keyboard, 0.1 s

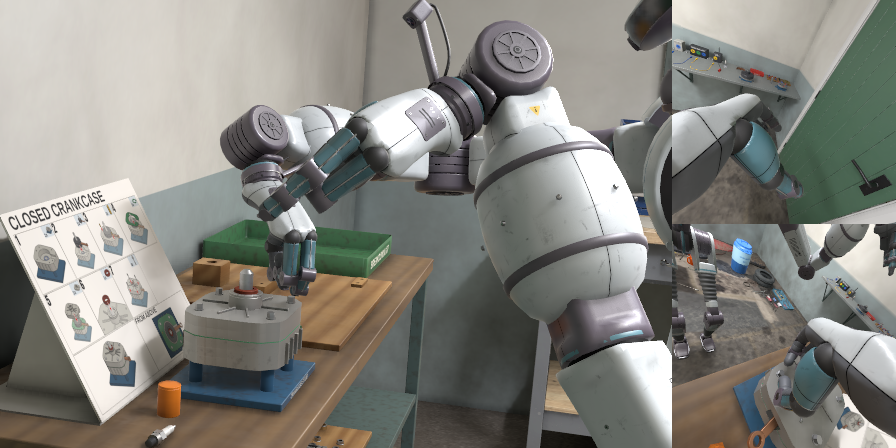R -48 386 1575, 1 100 0, 42 0 -91, 10, tips 24 37 134, 26 79 135, 9 54 93. L -34 148 998, -78 61 14, 14 -4 99, 68, tips 21 2 153, 21 -118 155, 9 -54 93. Base. Camera 1380, 1 17 99, 100 -7 0

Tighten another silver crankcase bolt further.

R> f1 e1 x1 L> x1
